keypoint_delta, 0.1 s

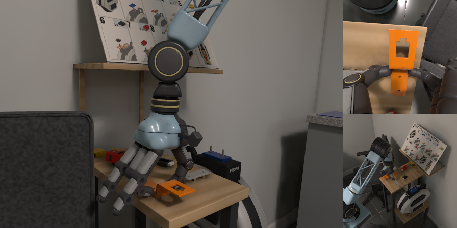R -17 254 539, -3 100 -2, -77 -3 -63, 36, tips 0 -30 158, 30 119 162, 0 29 160, -30 118 163. Base. Camera 1059, 1 15 99, 100 -3 0

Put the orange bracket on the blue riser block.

R500500500488500491511501509t500505498i500498502m500491497r500494504 B500500500
